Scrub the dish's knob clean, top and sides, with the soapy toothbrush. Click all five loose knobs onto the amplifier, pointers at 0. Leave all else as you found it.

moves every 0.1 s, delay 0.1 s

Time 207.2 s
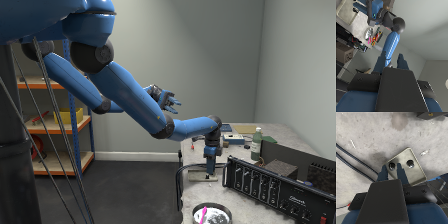C516 R547651535500600500458500409028e491575480 L509583564553517417534406502034e419576559

R499499500500499500472
R499500500
hold
hold
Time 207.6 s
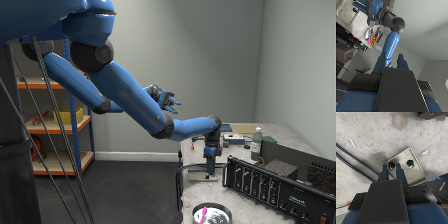C516 R547651535500600500458500409017e491575480 L509583564553517417534406502034e419576559

hold
hold
R500497500
R500487500
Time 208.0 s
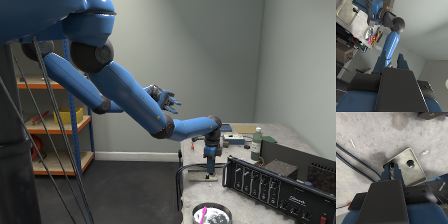C516 R547651535500600500458500409013e491575481 L509583564553517417534406502034e419576559

R500476499501501500500
R498467495503505502500
R496464491505509505500
R495469489507512508500
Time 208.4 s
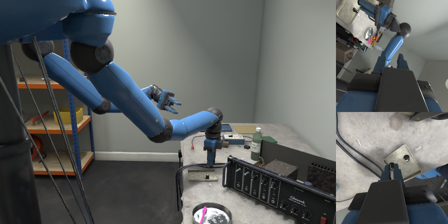C516 R547639533498600503454502411013e489578478 L509583564553517417534406502034e419576559

R495477488508514509500
R495482488508514509500
R496484488509514508500
R496484487509514508500
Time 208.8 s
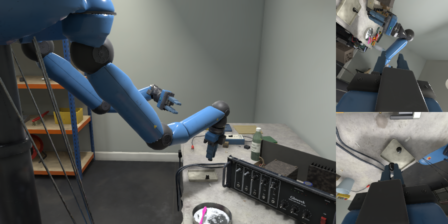C516 R545630529489598515438505421013e489581471 L509583564553517417534406502034e419576559

R495484486508514508500
R496484486508514508500
R496484486509514508500
R496485484509514509500
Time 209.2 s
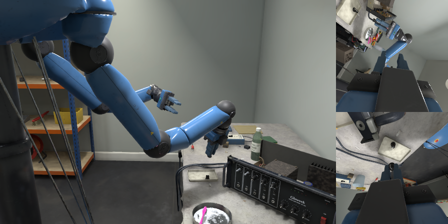C516 R543623523482593531422506438013e487585463 L509583564553517417534406502034e419576559

R497486483509514509500
R498487484509514508500
R498488483508514508500
R498488482508514508500
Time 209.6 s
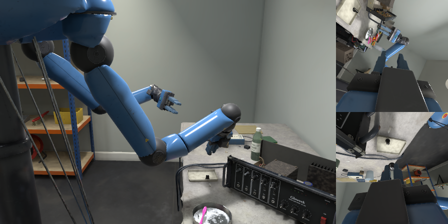C516 R542616515479584549409501459013e485589455 L509583564553517417534406502034e419576559

R499489482509514508500
R499491482509514508500
R500493482509514508500
R501494481509514508500
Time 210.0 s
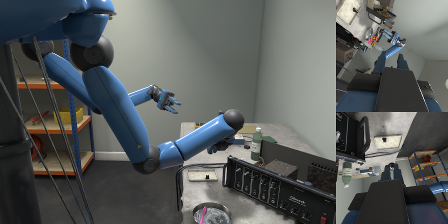C516 R542611507482574564402493480013e480592448 L509583564553517417534406502034e419576559

R501496481508513508500
R503497482508514508500
R503499482509514508500
R503500482509514508500
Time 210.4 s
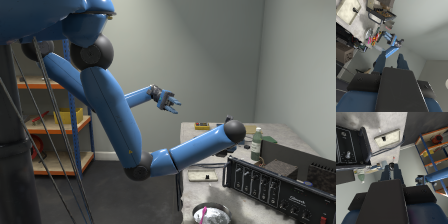C516 R543610499487565575401484497013e474594442 L509583564553517417534406502034e419576559

R504501482509514508500
R505503482508514508500
R506504482508514508500
R507505483509514508500
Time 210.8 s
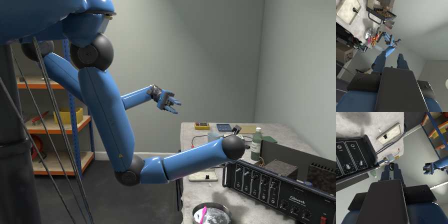C516 R545611490498552586407469517013e468596439 L509583564553517417534406502034e419576559

R507507484509514508500
R507508485508514508500
R508508486508514508500
R509508486509514507500
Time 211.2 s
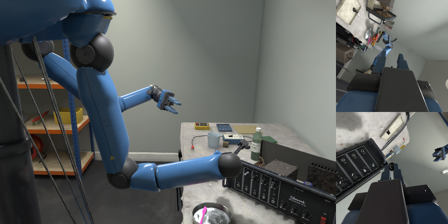C516 R548614483512540591417454531013e463597437 L509583564553517417534406502034e419576559

R509509487509514507500
R509510488508515508500
R509509489508515508500
R509509489508514508500
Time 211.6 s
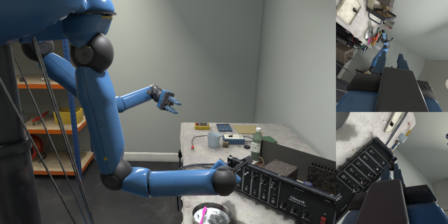C516 R553618478528531591432440541013e458598436 L509583564553517417534406502034e419576559

R510509490509514508500
R512509492509514508500
R513510494508514508500
R514508497506512506500
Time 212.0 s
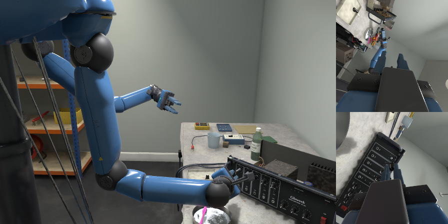C516 R558622474544523587450426545013e454599436 L509583564553517417534406502034e419576559

R514506500505509504500
R512503504503505503500
R510501507
R506500505
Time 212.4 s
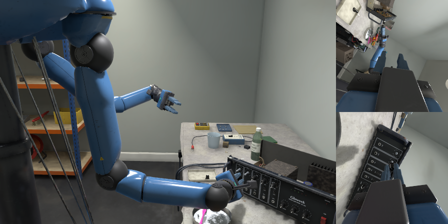C516 R563624475552521583460421545013e454599437 L509583564553517417534406502034e419576559

hold
hold
R506501506
R512502511
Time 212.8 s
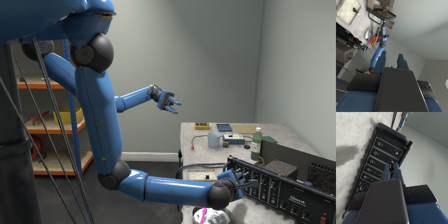C516 R565625476552521583460421545013e456598437 L509583564553517417534406502034e419576559

R512502511
R510501508500501500500
R506500506
R503499503
